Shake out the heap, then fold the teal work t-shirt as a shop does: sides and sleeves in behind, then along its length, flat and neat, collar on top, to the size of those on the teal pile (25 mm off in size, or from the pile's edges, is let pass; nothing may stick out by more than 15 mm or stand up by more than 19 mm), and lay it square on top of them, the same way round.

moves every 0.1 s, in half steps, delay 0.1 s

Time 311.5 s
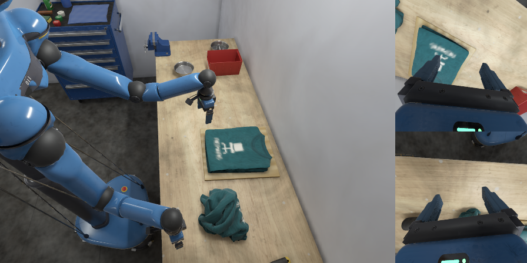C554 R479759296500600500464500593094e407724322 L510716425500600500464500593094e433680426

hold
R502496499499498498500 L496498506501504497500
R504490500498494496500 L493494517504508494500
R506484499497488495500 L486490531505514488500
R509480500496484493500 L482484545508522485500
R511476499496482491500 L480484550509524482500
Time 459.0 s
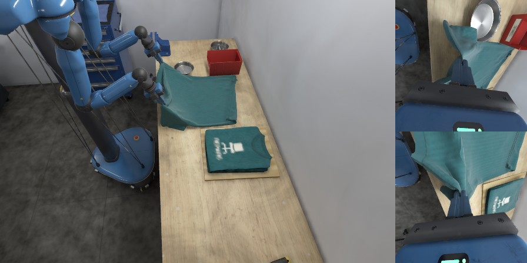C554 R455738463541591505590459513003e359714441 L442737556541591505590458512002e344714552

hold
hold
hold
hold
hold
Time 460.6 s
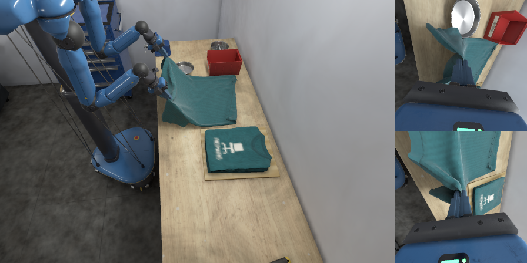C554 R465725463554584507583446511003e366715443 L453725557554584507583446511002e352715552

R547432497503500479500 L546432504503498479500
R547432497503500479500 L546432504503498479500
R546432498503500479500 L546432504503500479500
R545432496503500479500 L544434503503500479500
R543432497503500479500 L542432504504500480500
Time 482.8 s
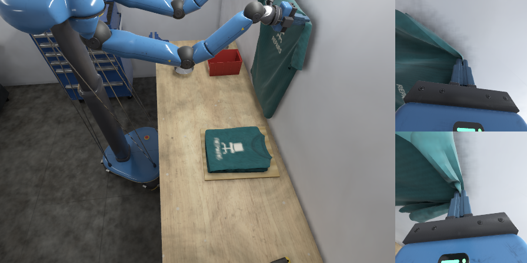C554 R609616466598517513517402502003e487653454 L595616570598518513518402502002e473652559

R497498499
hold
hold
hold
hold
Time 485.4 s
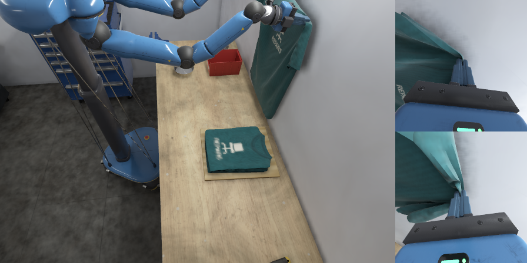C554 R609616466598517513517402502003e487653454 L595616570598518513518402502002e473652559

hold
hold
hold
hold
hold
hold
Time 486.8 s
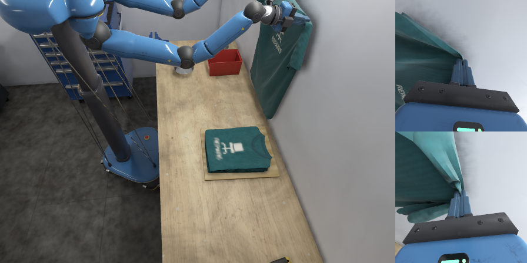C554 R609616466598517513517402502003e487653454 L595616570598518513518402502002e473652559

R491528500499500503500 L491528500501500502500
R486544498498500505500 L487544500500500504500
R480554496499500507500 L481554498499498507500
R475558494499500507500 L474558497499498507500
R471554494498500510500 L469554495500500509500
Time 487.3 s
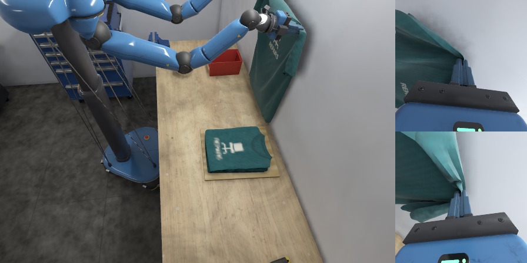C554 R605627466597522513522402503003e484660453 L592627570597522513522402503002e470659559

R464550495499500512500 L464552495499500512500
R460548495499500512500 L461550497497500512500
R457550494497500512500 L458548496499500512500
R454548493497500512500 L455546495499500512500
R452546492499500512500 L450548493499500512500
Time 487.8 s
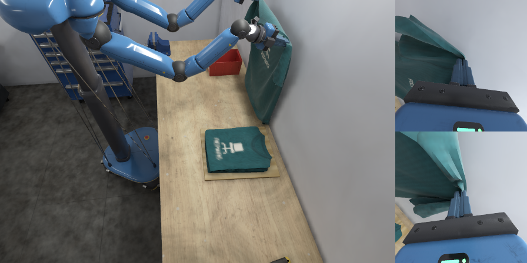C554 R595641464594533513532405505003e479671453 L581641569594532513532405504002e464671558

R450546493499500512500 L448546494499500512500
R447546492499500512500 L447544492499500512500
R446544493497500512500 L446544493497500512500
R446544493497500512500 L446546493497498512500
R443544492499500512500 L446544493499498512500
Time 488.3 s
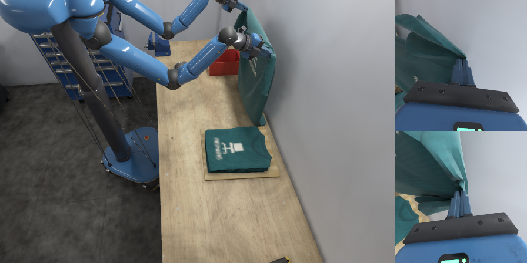C554 R581654462590543512542410506003e471683451 L567654567590542512542409506002e456683557

R443544492499502512500 L444544494499500512500
R445544491497502512500 L444544494500500513500
R446544493497500512500 L446544493500500513500
R447546492499500512500 L447544492497500512500
R449546491499500512500 L448546494497500512500
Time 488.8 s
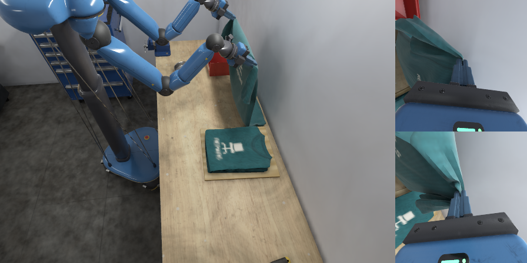C554 R565666460585552511552415507003e461692451 L552666565585552511552415506002e447692556

R450546493499500512500 L450546493499500512500
R450546493497500512500 L450548493499500512500
R452548492497500512500 L451548495499498512500
R452548492499500512500 L453546494499498512500
R452548492499500512500 L453546494499500512500
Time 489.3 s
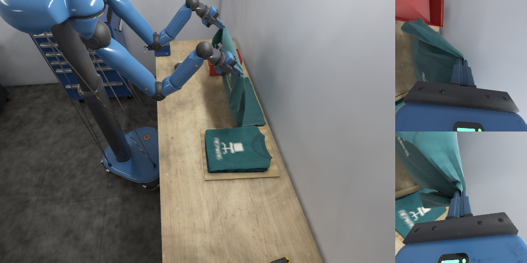C554 R552680458578561511561421508003e451700450 L538680563578561511561421508002e437700555

R452546492498500510500 L453548494499500512500
R451546495498500510500 L451548495498500510500
R451546495499500512500 L451546495498500510500
R450546493499500512500 L451546495499500512500
R452546492498500510500 L452548492499500512500
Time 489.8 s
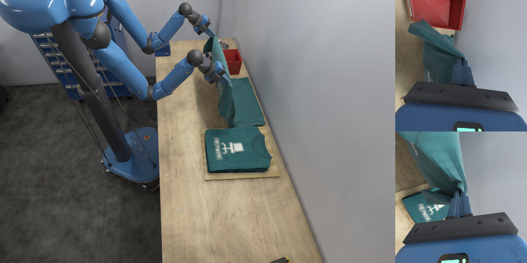C554 R538693457572569510568427509003e440707449 L525693561572569510568427509002e425707555

R452548492497502512500 L452546492499500512500
R452548492497502512500 L451546495499500512500
R453546494498500510500 L451546495499500512500
R453546494498500510500 L453548494498500510500
R452546492499500512500 L453546494498500510500
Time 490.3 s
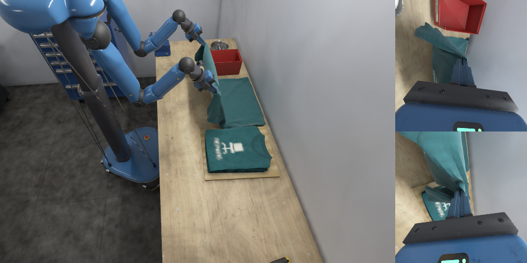C554 R525706455565576509575435510003e427712448 L511706560565576509575435510002e413712554

R450546493499500512500 L451546495499500512500
R450546493498500510500 L451546495499500512500
R452546492498500510500 L453548494499500512500
R452546492499500512500 L453546494499500512500
R452546492499500512500 L451546495499500512500
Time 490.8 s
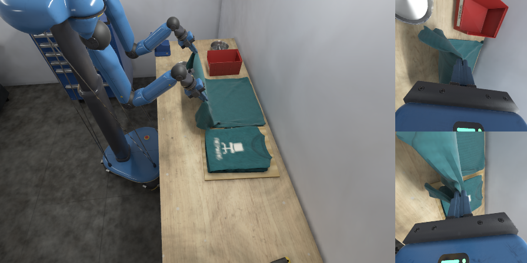C554 R512719453557582508581443511003e413715447 L498719558557582507581443511002e399715554

R454544493498500510500 L453546494498500510500
R462536496497500508500 L462536494499498507500
R471526496499500507500 L471526496501498506500
R486514498 L484514499500500504500
R497504499
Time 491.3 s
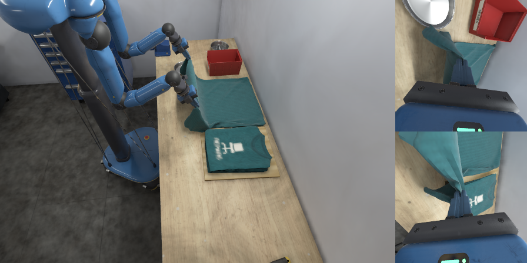C554 R501729451550586507585449512003e401716447 L487729556550586507585449511002e387716554

hold
hold
L500500500
hold
hold
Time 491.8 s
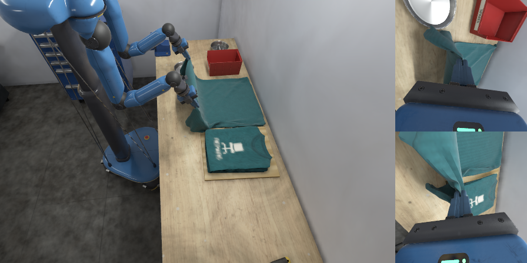C554 R501729452550586507586450512003e401716447 L488729556550586507586449511002e388716554

hold
hold
hold
hold
hold
hold
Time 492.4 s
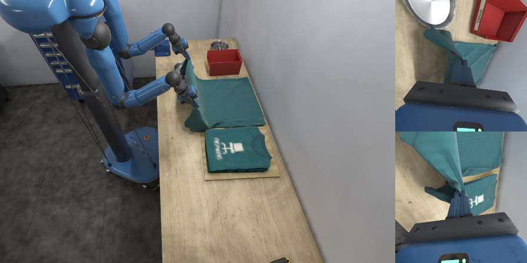C554 R501729451550586507586450512003e401716447 L488729556550586507585449511002e388716554

hold
hold
hold
hold
hold
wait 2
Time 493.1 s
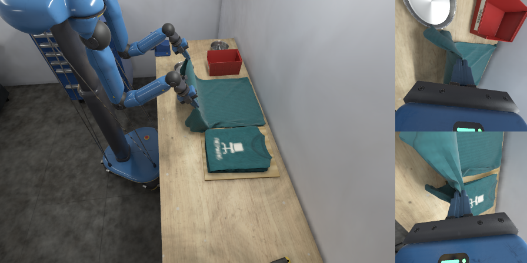C554 R501729451550586507586450512003e401716447 L488729556550586507585449511002e388716554

hold
hold
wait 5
R490508498499502503500 L491508500501500502500
R481518498 L482518500500500504500
R470528499498500505500 L470528499499500507500
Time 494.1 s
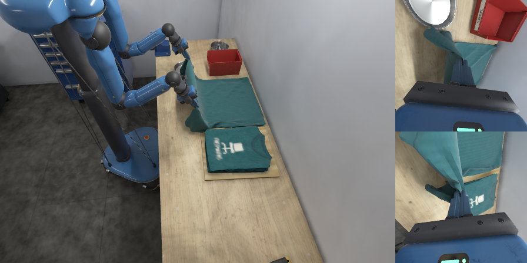C554 R501730451549587507586450511003e401716447 L487730556550586507586450511002e387716554

R463534498497500508500 L462534496499500507500
R460538495498500510500 L460538495499500507500
R460540495500500509500 L459538498500500509500
R460540495499500507500 L459538498500500509500
R461538497497500508500 L460538495498500510500
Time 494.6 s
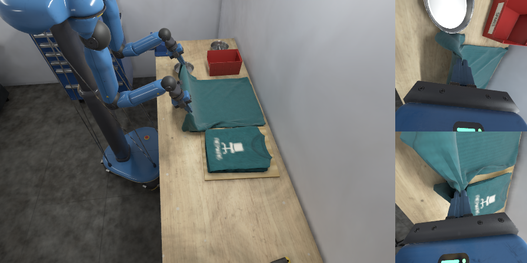C554 R490741451543590506590457512003e389715447 L476741555543590506589457512002e375715554

R460538495498500510500 L460538495498500510500
R460538495498500510500 L461538497499500507500
R460538495499500507500 L458538496499500507500
R458538496499502507500 L458536496500500509500
R458536496497502508500 L458536496500500509500
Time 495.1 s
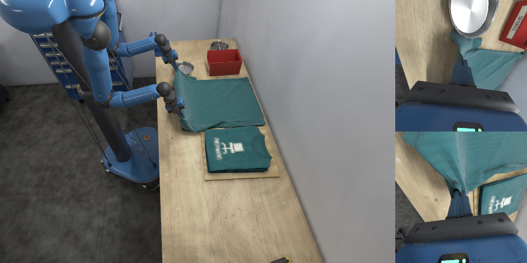C554 R480750450536593505592464513003e381714447 L466750554537593505592463512002e367714555

R458536496498500510500 L458538496498500510500
R458536496500500509500 L458538496498500510500
R458536496500500509500 L459534498500500509500
R458534496498500510500 L458534496500500509500
R457534494498500510500 L455536495498500510500
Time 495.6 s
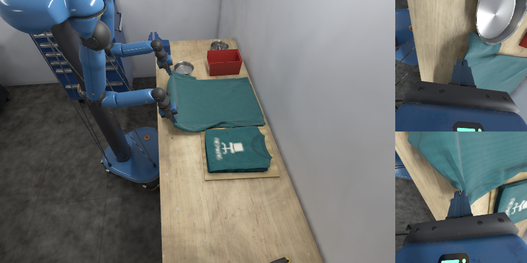C554 R469760448529596504595471512003e372711447 L455761553529596504595471512002e359712555

R457534494497500508500 L456534497498500510500
R455534495498500510500 L456534497498500510500
R456534497498500510500 L456534497500500509500
R458536496500500509500 L456534497500500509500
R457536494499500507500 L458536496500500509500
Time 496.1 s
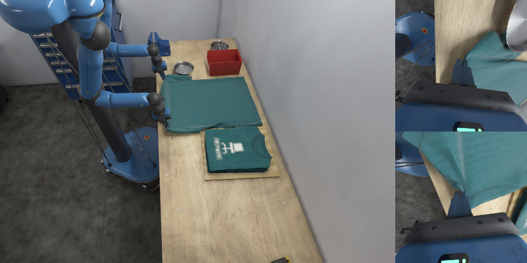C554 R457770447520598502597480513003e365709448 L443770552520598503597480513002e351709557

R459534493499500507500 L460536495499498507500
R469528495499500507500 L469528495498500505500
R479520497 L477520498498500505500
R488510499 L488510499
hold
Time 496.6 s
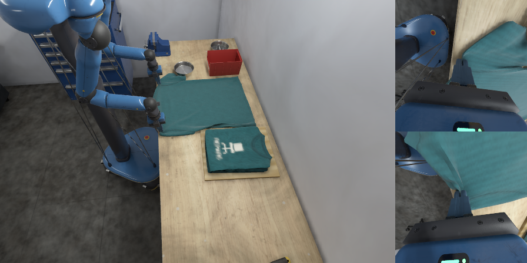C554 R447779446514599502598486513003e360707449 L433779551514599502598486513002e347707558

hold
L500500500
R499500498
hold
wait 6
L500500500501500502531
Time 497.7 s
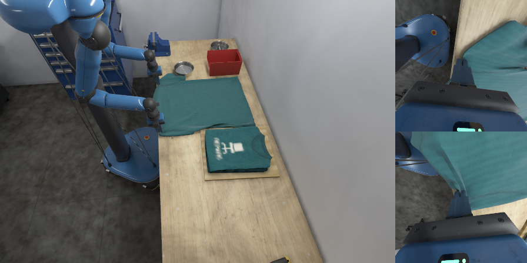C554 R447779446514599502598486513003e360706449 L433779551514599502598486513002e347707558

hold
L500500500500500500500
hold
hold
hold
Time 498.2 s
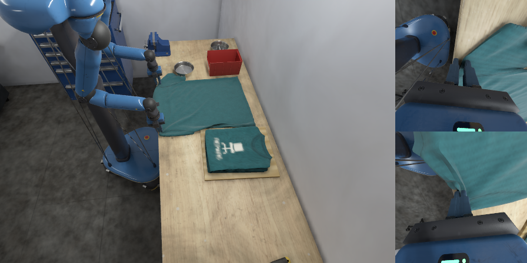C554 R447779446514599502598486513003e360706449 L433779551513599502598487513023e347707558

R500500500499500503500
hold
hold
hold
hold
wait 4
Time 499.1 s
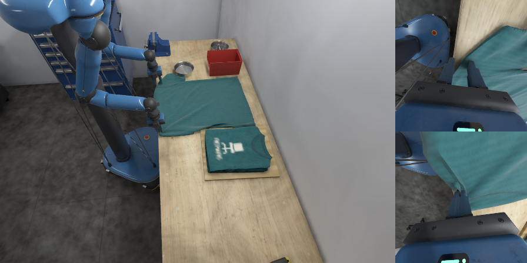C554 R447779446513599501598487513003e360707449 L433779551513599502598487513033e347707558

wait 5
L503478501499500498504
L504456500501500497514
L507436501502500495500
L514424502501500493521
L525428506499500494500
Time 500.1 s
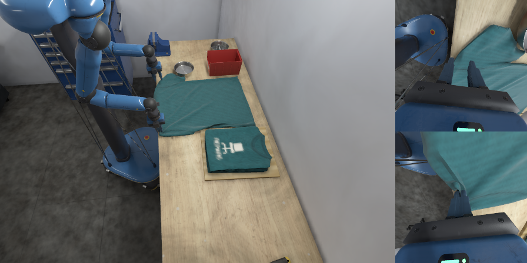C554 R447779446513599501598487513003e360707449 L435768551517599502598483513041e346706558

L537436507498500492512
L550442511498500492500
L562446514498500492507
L575450517498500492500
L583452520498500492507
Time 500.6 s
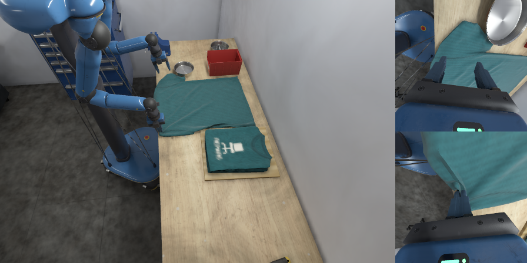C554 R447779446513599501598487513003e360707449 L448751554524597501596476513068e353710555

L587454522498500492500
L588456521497500490507
L588456521497498490500
L586454521498498492504
L581452521497500495500
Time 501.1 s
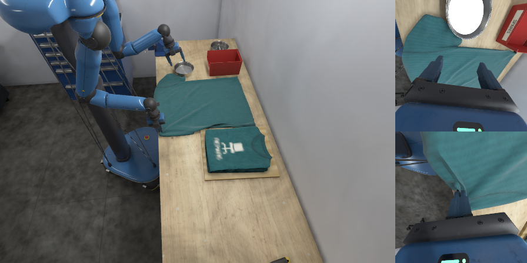C554 R447779446513599501598487513003e360707449 L472739560532595499594468515086e377715553

L576452519497500495500
L573452518496500497500
L570452517497500499503
L570452517497500499500
L571452519496500500500
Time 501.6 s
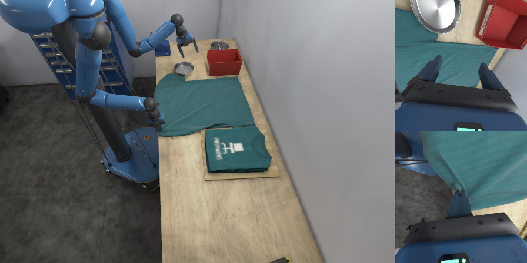C554 R447779446513599501598487513003e360707449 L492726565535594496593466515089e403714556

L573452518496500500500
L573452518496500500503
L570454517
L571454519497500499500
L573452518497500499500
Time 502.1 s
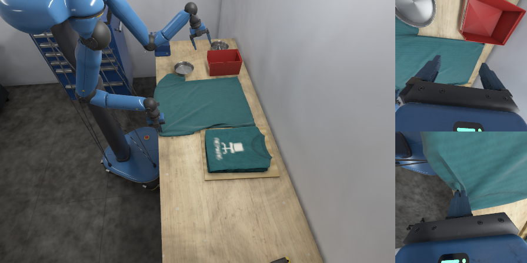C554 R447779446513599501598487513003e360707449 L513713570534594492593468516092e427706562

L570454517496500500503
L556464515
L538474510
L520486504499500498500
hold
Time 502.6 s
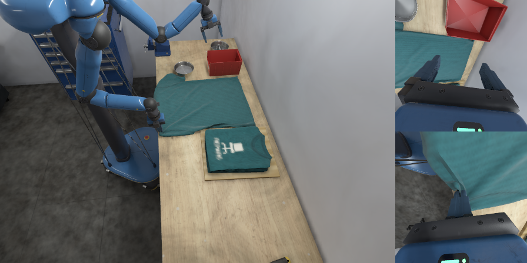C554 R447779446513599501598487513003e360707449 L528703574534594490593468517094e444694566

hold
hold
hold
R504488503 L500500500500500500486
R507474505501500497500 L500500500500500500460
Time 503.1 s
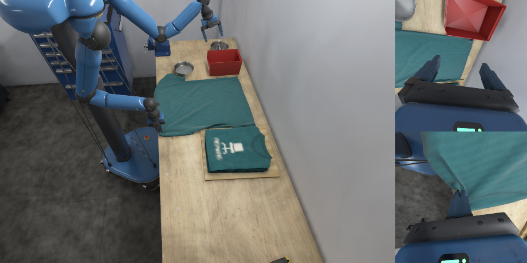C554 R447779446513599501598487513003e360707449 L528703574534593489593468517094e444694566

R512460510500500496500 L500498500500500500460
R511450514502500495500 L500498500500500500460
R512446516501500493500 L500500500500500500460
R515450517501500493500 L500500500500500500460
R519452520502500495500 L498500501500500500460
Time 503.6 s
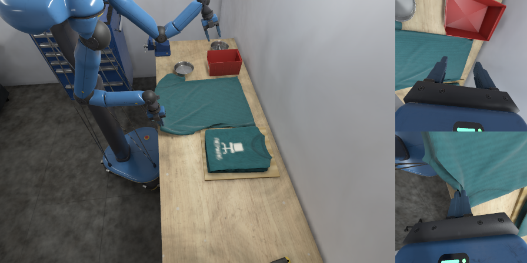C554 R450766450519598502597481513003e359706446 L528703574534593489593468517056e444694566

R519452522502500495500 L500500500500500500460
R520454523501500493500 L500500500500500500470
R523456524502500490500
R523456524502500490500
R522456527502500490500
